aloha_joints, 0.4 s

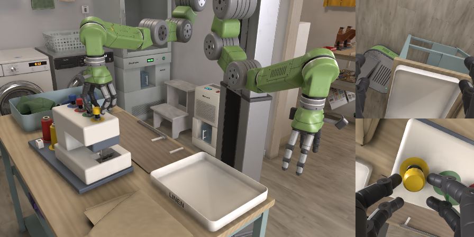R joints -37 39 42 21 135 127 -145, 546 160 1042, 0 0 -100, 73 -68 0, 32, tips 19 -24 147, 18 24 147, -18 24 147, -18 -24 147. L joints 95 -22 75 60 118 151 -124, 47 587 998, 0 0 -100, 84 55 0, 126, tips 18 74 147, 18 -74 147, -18 -74 147, -18 74 147. Torso joints 800. Base. Camera 619 1169 1422, -31 -87 -39, -94 33 1
[1.661, -0.376, 1.317, 1.046, 2.053, 2.631, -2.170, 1.00, 0.018, 0.074, 0.147, 0.018, -0.074, 0.147, -0.018, -0.074, 0.147, -0.018, 0.074, 0.147, -0.653, 0.687, 0.731, 0.362, 2.352, 2.223, -2.527, 0.26, 0.019, -0.024, 0.147, 0.018, 0.024, 0.147, -0.018, 0.024, 0.147, -0.018, -0.024, 0.147, 0.800, 0.000, 0.000, 0.000]

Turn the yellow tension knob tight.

[1.660, -0.376, 1.316, 1.046, 2.053, 2.631, -2.170, 1.00, 0.018, 0.074, 0.147, 0.018, -0.074, 0.147, -0.018, -0.074, 0.147, -0.018, 0.074, 0.147, -0.653, 0.688, 0.730, 0.362, 2.352, 2.223, -2.526, 0.16, 0.019, -0.019, 0.147, 0.018, 0.017, 0.147, -0.018, 0.017, 0.147, -0.018, -0.017, 0.147, 0.800, 0.000, 0.000, 0.000]
